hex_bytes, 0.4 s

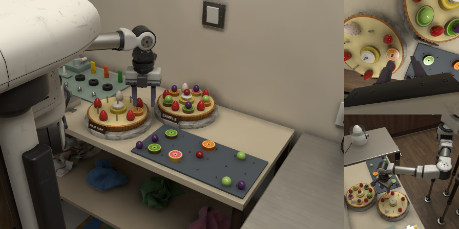R -77 631 1134, 0 100 0, 100 0 -6, 48. Base. Camera 729, 1 51 86, 100 -3 0

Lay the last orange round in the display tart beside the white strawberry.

5E7C2E7BB80380685B90A800800800
